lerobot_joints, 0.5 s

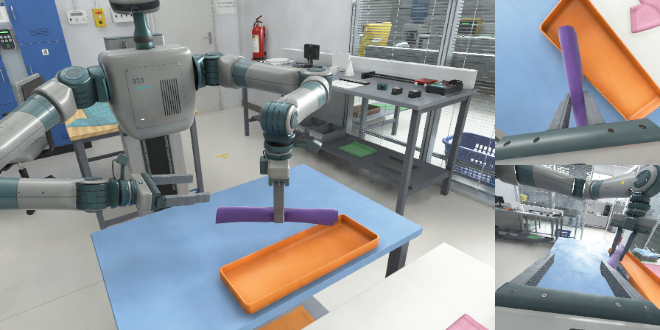R joints 61 53 -81 117 -42 28 -75, 502 -24 120, 0 97 -23, 100 1 0, 115. L joints 87 27 -88 85 -93 91 -65, 675 132 75, -1 0 -100, 83 -55 -1, 29. Torso joints 639. Base. Camera 1284 -268 562, -80 42 -43, 48 88 -5
{"right_j1.pos": 61.4, "right_j2.pos": 52.6, "right_j3.pos": -81.0, "right_j4.pos": 116.7, "right_j5.pos": -41.6, "right_j6.pos": 27.7, "right_j7.pos": -74.6, "right_grip.pos": 90, "left_j1.pos": 86.8, "left_j2.pos": 26.5, "left_j3.pos": -87.6, "left_j4.pos": 84.8, "left_j5.pos": -92.6, "left_j6.pos": 90.9, "left_j7.pos": -65.5, "left_grip.pos": 23, "t1.pos": 639.4, "forward.pos": 0.0, "left.pos": 0.0, "turn_left.pos": 0.0}

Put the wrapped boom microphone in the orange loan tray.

{"right_j1.pos": 61.4, "right_j2.pos": 52.6, "right_j3.pos": -80.9, "right_j4.pos": 116.7, "right_j5.pos": -41.6, "right_j6.pos": 27.7, "right_j7.pos": -74.7, "right_grip.pos": 90, "left_j1.pos": 86.8, "left_j2.pos": 16.8, "left_j3.pos": -87.0, "left_j4.pos": 59.0, "left_j5.pos": -93.7, "left_j6.pos": 90.1, "left_j7.pos": -46.8, "left_grip.pos": 17, "t1.pos": 639.4, "forward.pos": 0.0, "left.pos": 0.2, "turn_left.pos": 0.0}
